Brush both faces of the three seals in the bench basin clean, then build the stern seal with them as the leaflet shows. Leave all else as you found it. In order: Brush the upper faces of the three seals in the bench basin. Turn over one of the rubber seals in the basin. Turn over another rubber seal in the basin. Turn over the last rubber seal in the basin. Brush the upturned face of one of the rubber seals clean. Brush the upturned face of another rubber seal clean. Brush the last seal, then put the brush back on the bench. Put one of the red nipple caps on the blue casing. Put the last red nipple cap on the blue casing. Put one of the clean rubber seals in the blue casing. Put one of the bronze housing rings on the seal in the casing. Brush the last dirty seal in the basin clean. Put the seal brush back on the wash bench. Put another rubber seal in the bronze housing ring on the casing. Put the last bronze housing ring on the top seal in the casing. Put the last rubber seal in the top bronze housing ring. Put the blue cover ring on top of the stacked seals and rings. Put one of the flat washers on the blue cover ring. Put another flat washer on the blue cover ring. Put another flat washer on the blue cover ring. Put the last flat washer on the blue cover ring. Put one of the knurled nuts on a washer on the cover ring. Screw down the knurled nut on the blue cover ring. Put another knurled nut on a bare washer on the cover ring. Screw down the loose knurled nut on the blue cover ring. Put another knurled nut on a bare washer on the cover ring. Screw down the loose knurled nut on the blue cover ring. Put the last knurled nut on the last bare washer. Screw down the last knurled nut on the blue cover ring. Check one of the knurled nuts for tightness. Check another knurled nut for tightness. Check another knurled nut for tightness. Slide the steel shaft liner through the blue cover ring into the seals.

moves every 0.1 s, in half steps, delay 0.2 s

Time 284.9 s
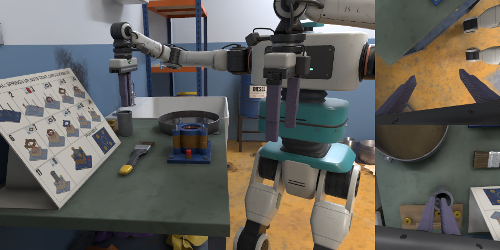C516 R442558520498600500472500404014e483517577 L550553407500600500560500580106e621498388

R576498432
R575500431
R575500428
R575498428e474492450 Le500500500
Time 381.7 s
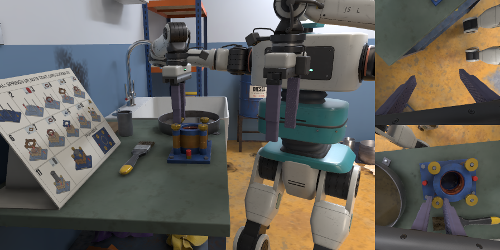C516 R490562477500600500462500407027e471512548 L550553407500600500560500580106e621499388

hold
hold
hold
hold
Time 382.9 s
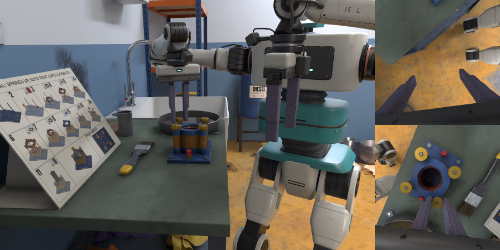C516 R491562477500600500401500487028e471512547 L550553407500600500560500580106e621498388

hold
R500498500500496500500
R499482501500466500500e501488499
R503470494499434501500
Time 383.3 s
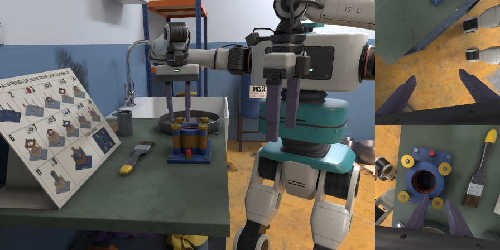C516 R491562477501600500400500506042e471512548 L550553407500600500560500580106e621498388

R525478471499422501500
R543492447500420500500
R551500434500420500500
R555502433500422500500
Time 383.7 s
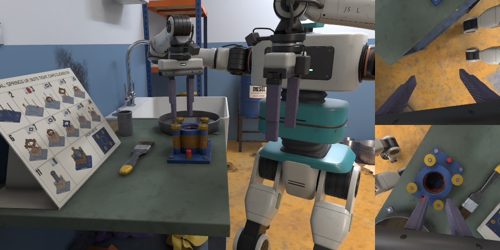C516 R494558473500600500409499459042e471510544 L550552407500600500560500580106e621498388

R555500433500422500500e504486415
R549502439499420499500
R529516464499420499500
R509532489499426499500
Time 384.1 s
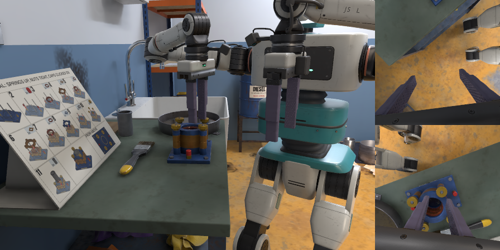C516 R506558458499600500450500414042e470507524 L550553407500600500560500580106e621499388

R500524500499456499500
R500508500500486500500
R500500500500498500500
hold
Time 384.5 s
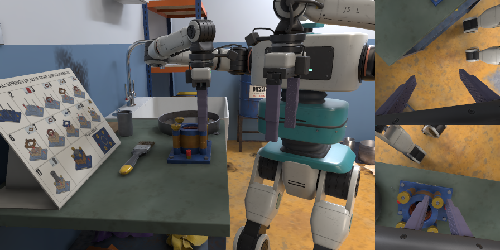C516 R508562455500600500490500400042e471510519 L550552407500600500560500580106e621499388

R500500500500500500460
hold
hold
hold
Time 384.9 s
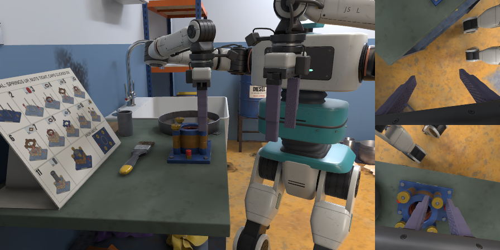C516 R508562455500600500491500400042e471510518 L550553407500600500560500580106e621499388

hold
hold
R500500500500508500500
R500500500500542500500
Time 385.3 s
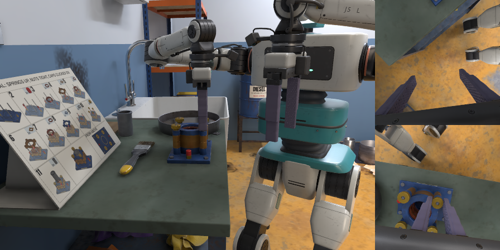C516 R508562455500600500491500400026e471510518 L550553407500600500560500580106e621499388

R500500500500576500500
R500500500499590501500e501486504
R500500500499596501500
R499500501500598500500
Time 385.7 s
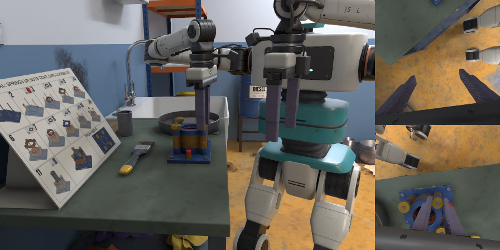C516 R508562455500600500454500411025e471510519 L550553407500600500560500580106e621499388

R500500500500488500500
hold
hold
hold
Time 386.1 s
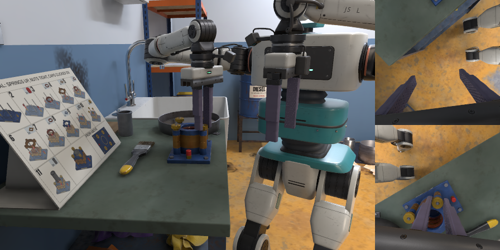C516 R508562455499600499436499424027e471508519 L550553407500600500560500580106e621498388

hold
R500500500500544500500
R500500500500590500500e501486504
R500500500500606500500
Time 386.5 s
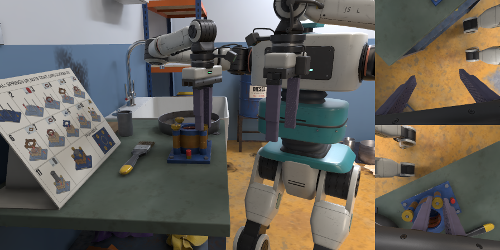C516 R508562455499600499433499425026e471509519 L550553407500600500560500580106e621498388

R500500500499606499500
R500500500499606499500
R501500501500598500516
R501500501500562500500
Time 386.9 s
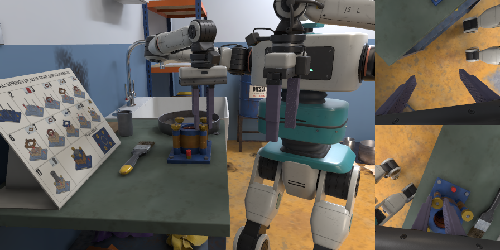C516 R508562455500600499400500494027e471506520 L550553407500600500560500580106e621499388

R501500499500522500500
hold
hold
hold
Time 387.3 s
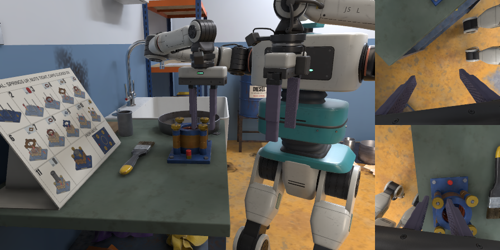C516 R508562455500600499405500531042e471506520 L550552407500600500560500580106e621499388

R494460506500504500500e503478509
R484428515500510500505e504464521
R460444536500522500500
R437478555500534500510
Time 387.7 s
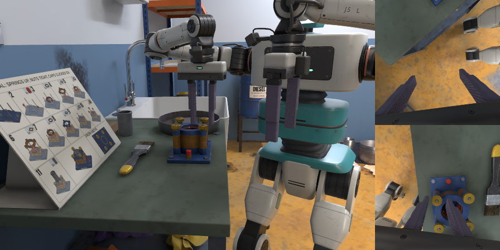C516 R508559456500600500405500533042e471504520 L550553407500600500560500580106e621499388

R425496564500540500500
R427500565500540500505
R427500565500540500500
R427500565503540500504
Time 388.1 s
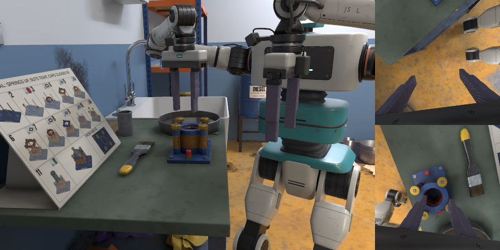C516 R494551468500600499418501557057e471503535 L550553407500600500560500580106e621498388

R425500564503540500500
R425500564501540501505
R427500565501540501500
R427500565501540501504
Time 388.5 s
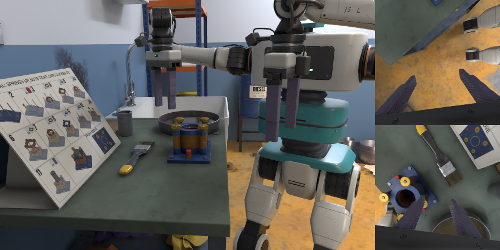C516 R477551482500600499439501579066e472509552 L550553407500600500560500580106e622498388

R427500565501540501500
R425500564501540501505
R425500564501540501500
R427500565501540501505
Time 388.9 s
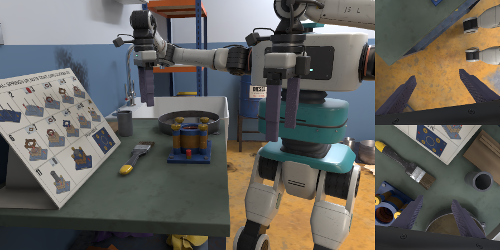C516 R461551497500600499467501594075e476513564 L550553407500600500560500580106e622498388

R427500565501540501500
R428506561501538501500
R443530550501530501500
R461550535501522501500
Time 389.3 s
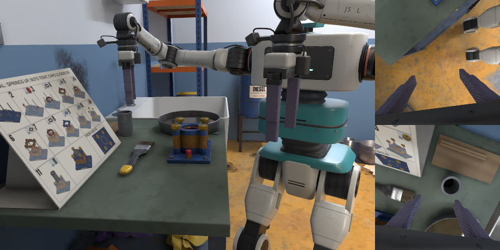C516 R444551512500600499497501600080e479516570 L550553407500600500560500580106e622498388

R480538517
R493512504500502503503
hold
R501500499500500500500
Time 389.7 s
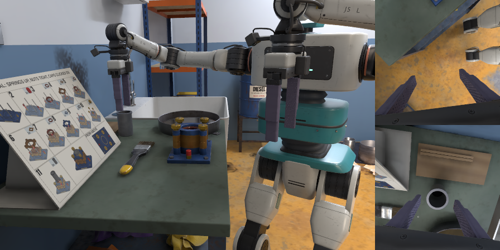C516 R437559518500600500511500599080e481517573 L550553407500600500560500580106e621498388

hold
hold
hold
R500526500
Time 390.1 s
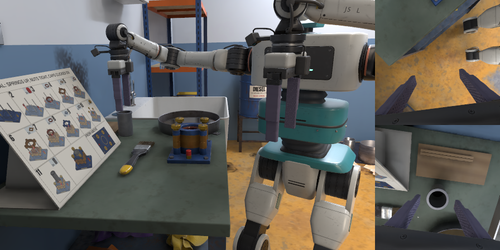C516 R437559518500600500511500599083e481517573 L550553407500600500560500580106e621498388

R500548500
R500538500
R500516500
hold
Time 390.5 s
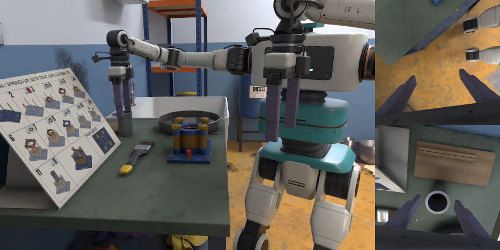C516 R437564518500600500511500599083e482518574 L550553407500600500560500580106e621498388

hold
R500500500500500500460
R500500500500500500460
R500500500500500500460
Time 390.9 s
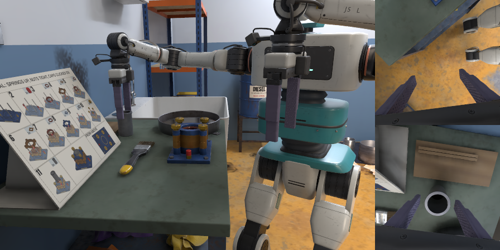C516 R437567518500600500511500599083e482518575 L550553407500600500560500580106e621498388

hold
R500500500500500500460
R500500500500500500490
R501500499500500500490
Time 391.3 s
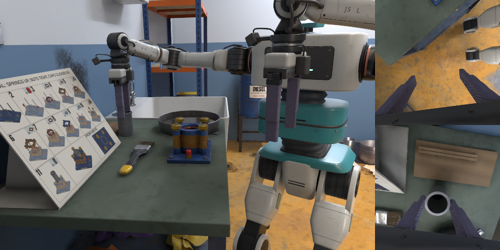C516 R437567518500600500511500599059e482518575 L550553407500600500560500580106e621498388

R501500499500500500490
hold
hold
hold
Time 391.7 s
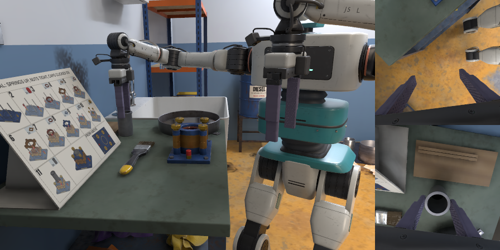C516 R437567518500600500511500599059e482518575 L550553407500600500560500580106e621498388

hold
R523466481
R547436460
R560426447
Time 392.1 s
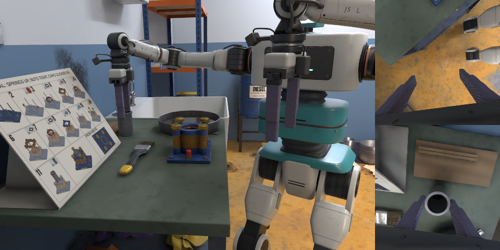C516 R438566518500600500511500599059e482518575 L550553407500600500560500580106e621498388

R566432445
R562442449
R555452453e486472471 Le500500500
R553454454e492458474
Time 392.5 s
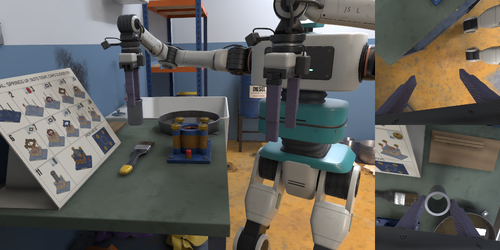C516 R451552506500600500511500599059e479516570 L550553407500600500560500580106e621498388

R560444450e491452467
R569442445e489452457
R572446439e491448450
R575454436
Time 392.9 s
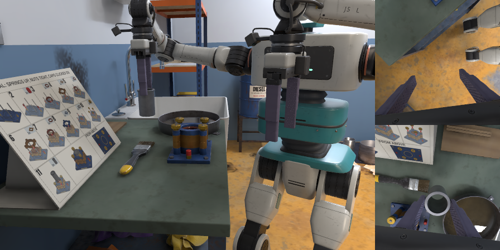C516 R462543497500600500511500599059e476508563 L550552407500600500560500580106e621498388

R579472435
R582490432
R583502431
R580512434
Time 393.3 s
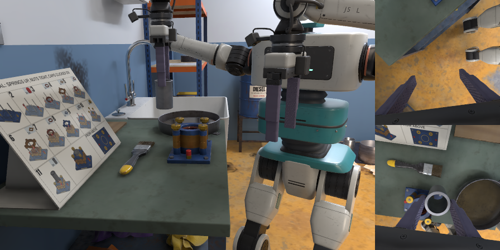C516 R481534481500600500511500599059e475497551 L550553407500600500560500580106e621498388

R569532442e501480446
R552544456e501490460
R526532478
R507516493
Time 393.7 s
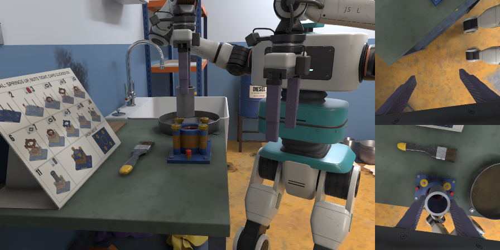C516 R497539468500600500511500599059e474491538 L550553407500600500560500580106e621498388

hold
hold
hold
R500498500
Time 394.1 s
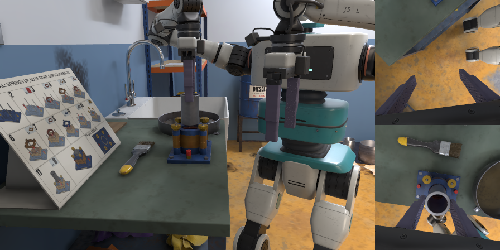C516 R499543466500600500511500599059e474492535 L550553407500600500560500580106e621499388

R499502501
R500512500
R500522500
R500532500
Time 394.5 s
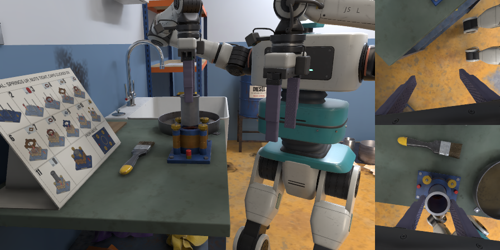C516 R499543466500600500511500599059e474492535 L550553407500600500560500580106e621499388

R500538500
R500542500
R500546500
R500544500
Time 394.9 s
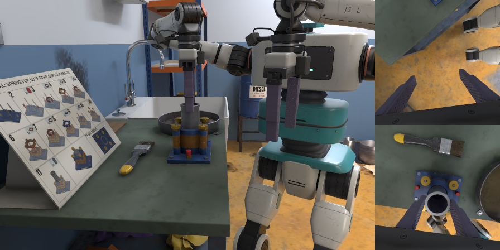C516 R499552466500600500511500599059e473495536 L550553407500600500560500580106e621499388

R500540500
R500530500
R500520500
R500508500
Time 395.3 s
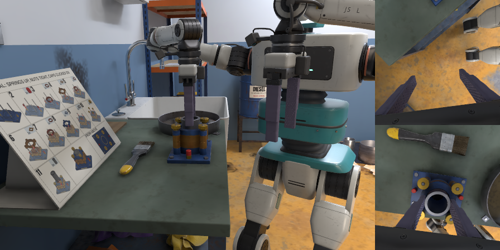C516 R499562466500600500511500599059e472499536 L550553407500600500560500580106e621499388

hold
hold
hold
hold
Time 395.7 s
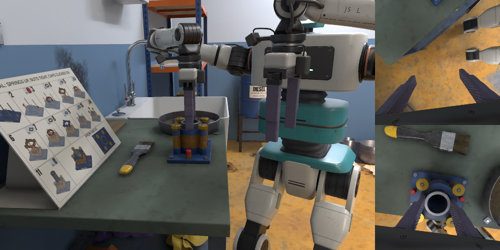C516 R499564466500600500511500599059e472500536 L550553407500600500560500580106e621499388

hold
R500502500500500500517
hold
hold
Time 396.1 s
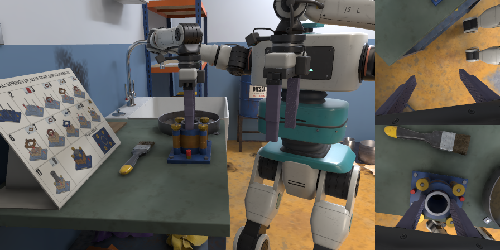C516 R499564466500600500511500599059e472500536 L550553407500600500560500580106e621499388

hold
hold
hold
R500484500
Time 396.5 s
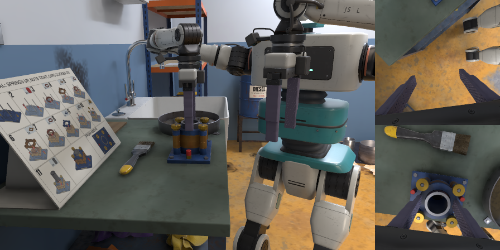C516 R499564466500600500511500599076e471500536 L550553407500600500560500580106e621499388

R500456500e506478500
R487440501e507476504
R462440501e506484509
R436454500
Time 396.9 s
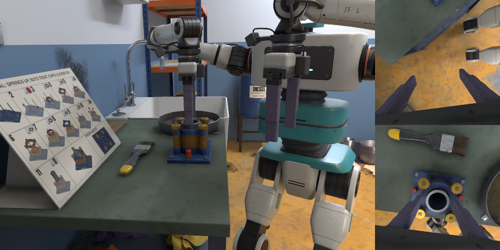C516 R499557466500600500511500599076e472498536 L550552407500600500560500580106e621498388

R418472499
R408482500
R405486500
R405486500
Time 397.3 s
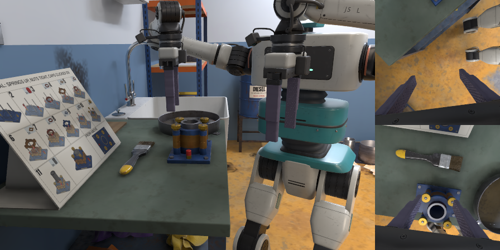C516 R484548466501600500511500599076e473497539 L550553407500600500560500580106e621498388

R407486501
R429490499
R466496499
hold
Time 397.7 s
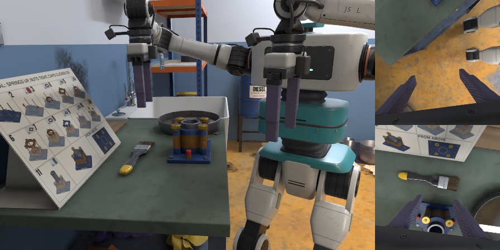C516 R464545466501600500511500599076e472498538 L550553407500600500560500580106e621498388

hold
hold
hold
hold
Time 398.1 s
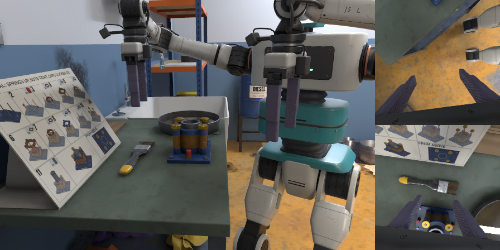C516 R461545466500600500511500599076e472498538 L550553407500600500560500580106e621498388

hold
hold
hold
hold
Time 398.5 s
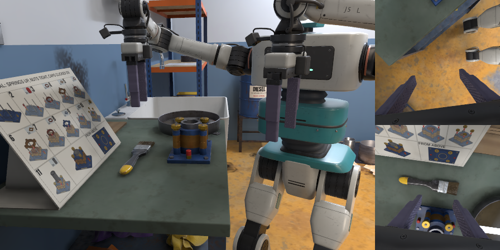C516 R461545466500600500511500599076e472498538 L550553407500600500560500580106e621498388

hold
hold
hold
hold
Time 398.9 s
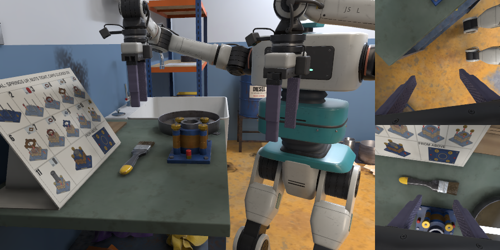C516 R461545466500600500511500599076e472498538 L550553407500600500560500580106e621498388

hold
hold
hold
hold
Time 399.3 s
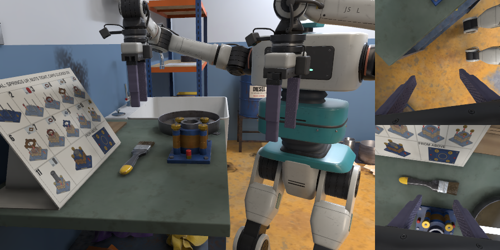C516 R461545466500600500511500599076e472498538 L550553407500600500560500580106e621498388

done
